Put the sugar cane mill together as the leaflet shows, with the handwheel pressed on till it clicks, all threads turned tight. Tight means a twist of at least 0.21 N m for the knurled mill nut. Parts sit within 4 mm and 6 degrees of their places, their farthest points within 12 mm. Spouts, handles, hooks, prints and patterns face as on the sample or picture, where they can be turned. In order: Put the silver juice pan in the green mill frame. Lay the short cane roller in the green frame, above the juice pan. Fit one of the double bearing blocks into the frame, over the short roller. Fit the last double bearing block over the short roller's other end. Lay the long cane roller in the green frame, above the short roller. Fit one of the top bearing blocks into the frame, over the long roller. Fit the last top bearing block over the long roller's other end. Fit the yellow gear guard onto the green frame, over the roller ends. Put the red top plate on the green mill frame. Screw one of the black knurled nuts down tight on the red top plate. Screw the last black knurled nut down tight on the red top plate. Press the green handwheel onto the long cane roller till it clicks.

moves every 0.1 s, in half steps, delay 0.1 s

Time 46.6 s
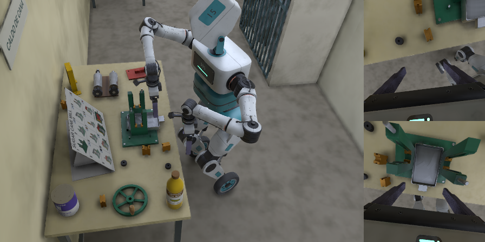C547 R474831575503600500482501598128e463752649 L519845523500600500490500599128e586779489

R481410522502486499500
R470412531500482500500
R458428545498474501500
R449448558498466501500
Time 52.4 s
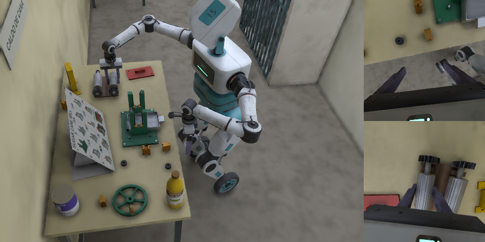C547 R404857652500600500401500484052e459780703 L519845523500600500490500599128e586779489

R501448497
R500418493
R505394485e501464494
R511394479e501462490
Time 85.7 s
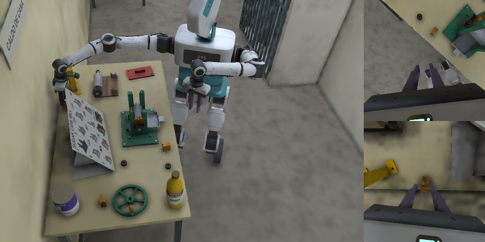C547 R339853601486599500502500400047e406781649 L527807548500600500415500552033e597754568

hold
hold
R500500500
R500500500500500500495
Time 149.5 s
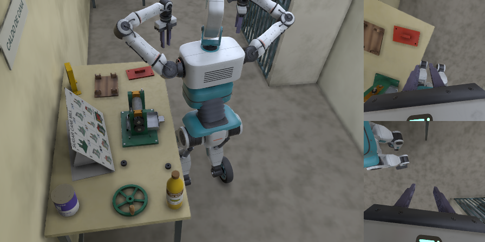C547 R599797722499600500501500600061e660758689 L486802677500600500577500564033e433741624

hold
R500500500
hold
hold
L500488500
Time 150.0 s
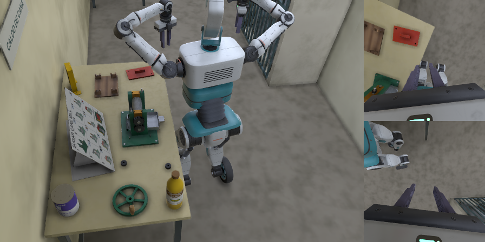C547 R599797723500600500501500600061e660758689 L485801677500600500577500564033e433741624

L494476499
L477462493499494503500
L453456489498486504540
L424474484498480504540
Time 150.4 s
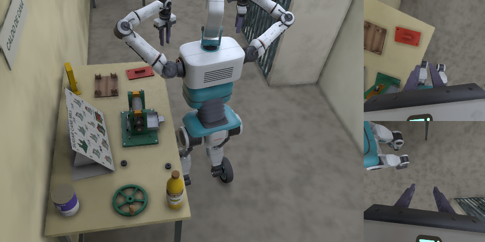C547 R599797723500600500501500600061e660758689 L483797676499600500575501566033e433740622

L400496480497474507540
L391510476496472509540e469528451
L390512475497472511540e474528450
L390512475497470511540e476530454
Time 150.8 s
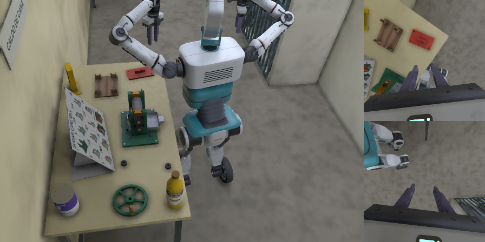C547 R599797723500600500501500600061e660758689 L463794672496600497562505578054e427745613

L390514475499470510535
L391514476499472510500
L389512478500472512500
L389512478499472513500
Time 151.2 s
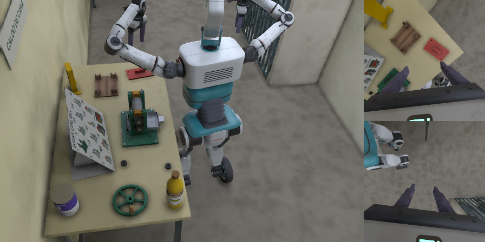C547 R599797723500600500501500600061e660758689 L439797667490599495543509590108e422753603

L389512478499472513500e490524473
L389512478500470512500e493520474
L391512476503470512500
L388512476501472513500
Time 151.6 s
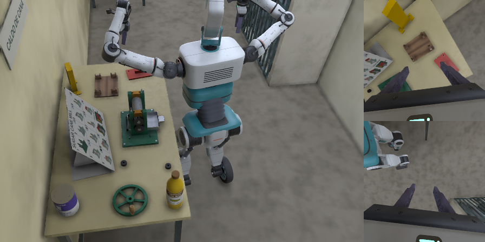C547 R599797723500600500501500600061e660758689 L415799662484598492522512597108e419759597

L388512476501472513500
L389512478501472513500
L389512478503472512500
L389510478504472514500e499500503
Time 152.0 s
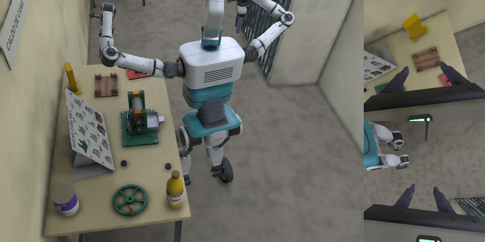C547 R599797723500600500501500600061e660758689 L391802656479597489499511599108e418763595

L387510479502474515500e501496509
L387510479505474516500e500494514
L387512479505472516500e499496522
L387510479505474516500
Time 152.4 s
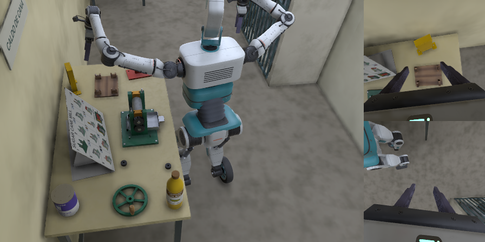C547 R599797723500600500501500600061e660758689 L367805651474595486478508597108e418763597

L391514481505476516500
L413528486504480514500
L440544491504486510500
L467542497
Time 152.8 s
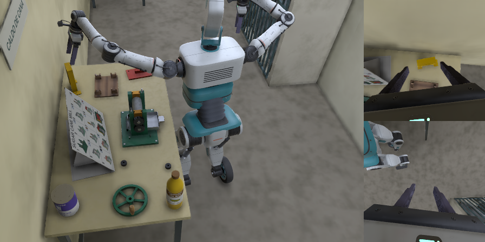C547 R599797723500600500501500600061e660758689 L346809646468593484459502591108e418763604

L488530500
L498514504501500502500
hold
hold
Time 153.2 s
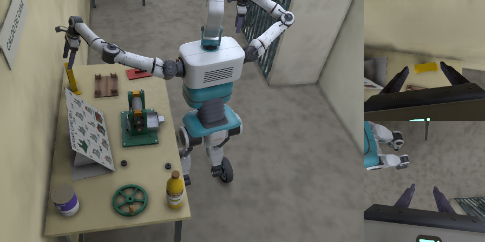C547 R599797723500600500501500600061e660758689 L341816646467593484457500590108e417766605

hold
hold
hold
L503510501
L503520501
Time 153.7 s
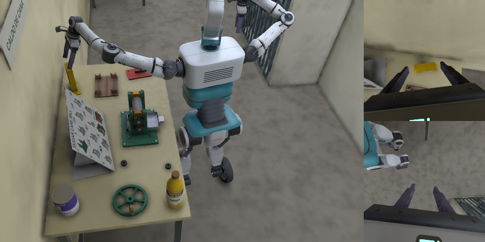C547 R599797723500600500501500600061e660758689 L341816646466593484457500590108e417766605

L503532501
L503542501
L501542502
L501538502500502500500e495526492
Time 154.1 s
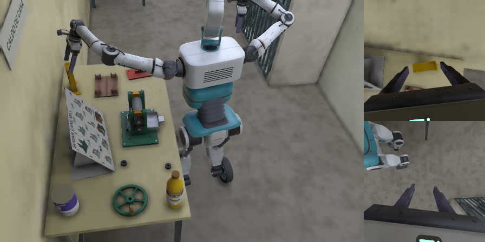C547 R599797723500600500501500600061e660758689 L342823646466593484457500590108e416769603

L500530500
L499522498
L500512500
hold
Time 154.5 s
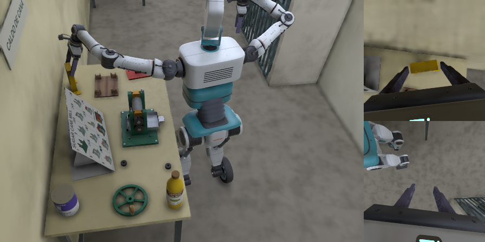C547 R599797723500600500501500600061e660758689 L342830646466593484457500590108e415773602

hold
L500498500500500500496
hold
hold
L500500500500500500496
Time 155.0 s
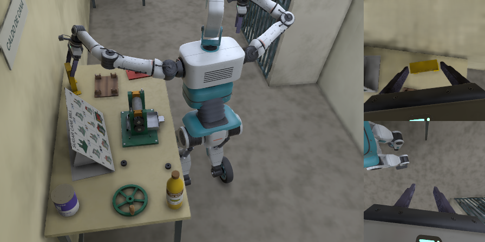C547 R599797723500600500501500600061e660758689 L342830646466593484457500590104e415773602

hold
L500500500500500500496
hold
L500500500500500500496
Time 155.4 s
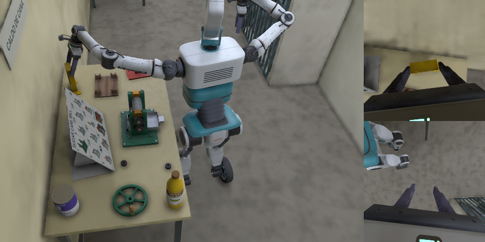C547 R599797723500600500501500600061e660758689 L342830646466593484457500590096e415773602

hold
L500500500500500500496
hold
L500500500500500500496
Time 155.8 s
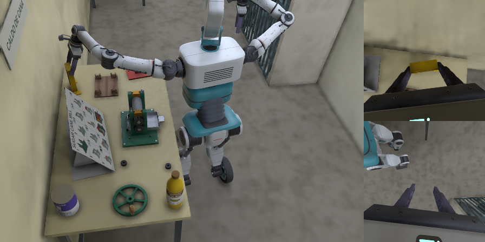C547 R599797723500600500501500600061e660758689 L342830646466593484457500590088e415773602

hold
L500500500500500500496
hold
L500500500500500500496
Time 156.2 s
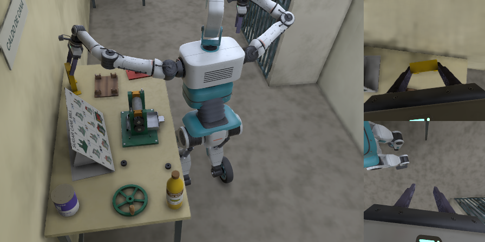C547 R599797723500600500501500600061e660758689 L342830646466593484457500590083e415773602

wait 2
L500490500
L503474501
L512450504499504498500
L523434507498512497500
L543436513497522492500
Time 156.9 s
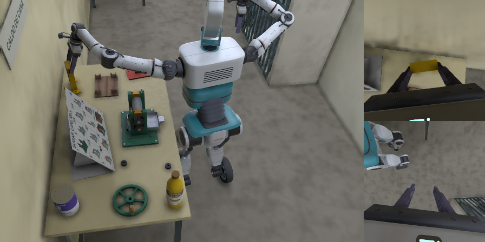C547 R599797723500600500501500600061e660758689 L343825646467593484458501591083e416771602

L562450516495530489500
L572464516495534489500
L574474517494534487500
L573476518496536486500
